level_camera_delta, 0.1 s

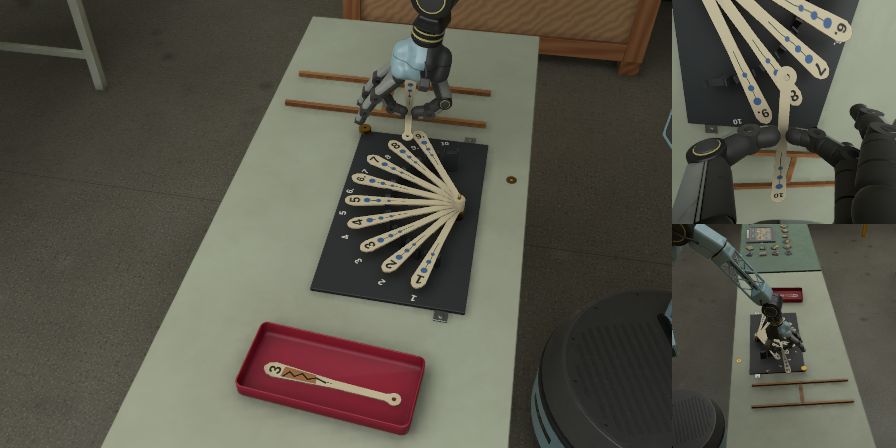R 114 908 1202, -16 99 1, -98 -16 9, 5, tips 0 -17 158, 30 95 176, 0 12 160, -30 94 177. Camera 1008, -2 71 70, 100 4 0

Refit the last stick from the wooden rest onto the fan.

R529501454500496499495t500504498i500500500m500493496r500500500
